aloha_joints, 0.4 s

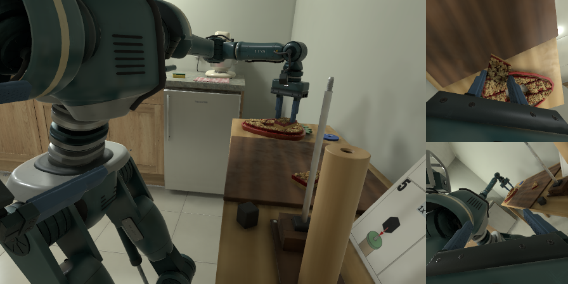R joints -32 24 60 129 -35 103 -21, 181 -292 221, 17 98 0, 79 -14 -60, 110. L joints 58 79 -58 103 -95 93 -96, 406 433 91, 0 0 -100, -88 48 0, 45. Torso joints 404. Base. Camera 397 -499 314, -23 91 -34, 96 26 5
[1.020, 1.372, -1.004, 1.800, -1.667, 1.618, -1.681, 0.41, -0.556, 0.414, 1.053, 2.247, -0.608, 1.801, -0.373, 1.00, 0.404, 0.000, 0.000, 0.000]

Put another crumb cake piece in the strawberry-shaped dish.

[1.006, 1.404, -0.993, 1.788, -1.655, 1.609, -1.417, 0.37, -0.556, 0.414, 1.053, 2.247, -0.608, 1.801, -0.373, 1.00, 0.404, 0.000, 0.000, 0.000]
